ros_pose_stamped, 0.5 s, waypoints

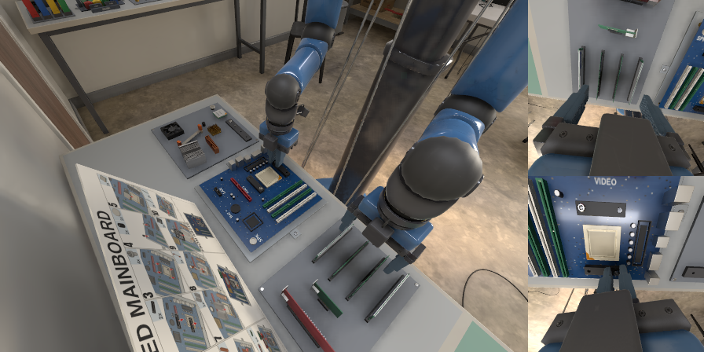R 343 -68 38, 0 0 -100, 23 -97 0, 15. L 399 262 126, 0 0 -100, 0 -100 0, 94. Base. Camera 675 271 556, -40 -47 -78, -78 62 3
right_pose: {position: {x: 0.3428, y: -0.0676, z: 0.0378}, orientation: {x: 0.993, y: 0.117, z: -0.001, w: 0.000}}
right_gripper: {position: 0.0146}
left_pose: {position: {x: 0.3990, y: 0.2618, z: 0.1261}, orientation: {x: -1.000, y: 0.000, z: 0.000, w: 0.000}}
left_gripper: {position: 0.0940}
base: {forward: 0.0000, left: 0.0000, turn_left: 0.000}

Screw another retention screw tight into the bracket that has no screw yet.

right_pose: {position: {x: 0.3430, y: -0.0676, z: 0.0381}, orientation: {x: 0.785, y: 0.619, z: -0.001, w: 0.000}}
base: {forward: -0.0001, left: 0.0000, turn_left: 0.000}
